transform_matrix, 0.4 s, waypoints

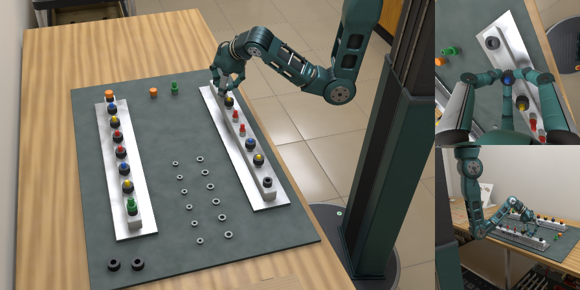R 414 -110 947, 18 -18 -97, -68 68 -25, 23, tips 0 -19 152, 18 10 151, -17 10 152. Base. Camera 468 1140 1804, -2 -75 -66, -100 3 0
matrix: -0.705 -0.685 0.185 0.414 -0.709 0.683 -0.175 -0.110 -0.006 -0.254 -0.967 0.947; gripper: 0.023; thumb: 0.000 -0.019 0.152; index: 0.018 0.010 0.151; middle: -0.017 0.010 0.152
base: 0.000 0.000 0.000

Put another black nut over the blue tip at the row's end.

matrix: -0.981 -0.187 0.055 0.414 -0.195 0.948 -0.253 -0.109 -0.005 -0.259 -0.966 0.947; gripper: 0.008; thumb: 0.000 -0.007 0.146; index: 0.004 0.002 0.145; middle: -0.002 0.001 0.144
